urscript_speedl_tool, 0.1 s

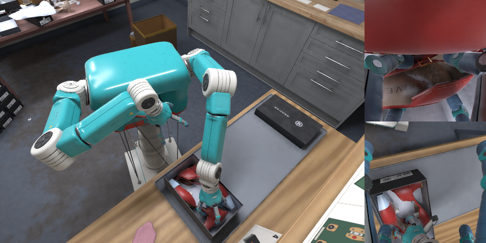R -53 627 461, 26 94 23, 95 -21 -24, 126, tips 0 -73 123, 73 0 123, 0 73 123, -73 0 123. L 115 871 215, 10 91 -41, 94 4 33, 49, tips 0 34 122, 26 0 123, 0 -28 123, -46 0 123. Base. Camera 925, 0 80 60, 100 0 0

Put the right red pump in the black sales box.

speedl(in_tool([0.000, 0.000, 0.000, 0.00, 0.00, 0.00]), a=5) # right
rq_move(0) # right
set_thumb([0.000, 0.000, 0.000]) # right
set_index([0.000, 0.000, 0.000]) # right
set_middle([0.000, 0.000, 0.000]) # right
set_ring([0.000, 0.000, 0.000]) # right
speedl(in_tool([-0.006, 0.002, -0.004, -0.02, -0.01, -0.01]), a=5) # left
rq_move(144) # left
set_thumb([0.000, 0.012, 0.000]) # left
set_index([0.015, 0.000, 0.001]) # left
set_middle([0.000, -0.015, 0.002]) # left
set_ring([-0.016, 0.000, 0.000]) # left
set_base([0.000, 0.000, 0.00])
